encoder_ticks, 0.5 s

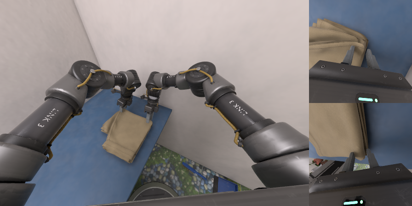R joints 92 -4 -122 59 -58 41 100, 535 -1 64, -34 20 -92, 79 -47 -40, 36. L joints 96 -5 -138 54 -69 21 30, 640 183 71, 2 33 -94, 87 -47 -14, 36. Torso joints 740. Base. Camera 131 -6 637, 70 -5 -72, -7 -100 0
3095,2000,661,2724,1384,2511,3187,36,3138,1989,480,2661,1258,2290,2391,36,740,0,0,2048

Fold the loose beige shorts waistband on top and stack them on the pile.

3162,2017,690,2781,1344,2483,3208,36,3208,2045,540,2764,1253,2269,2409,36,740,0,0,2048
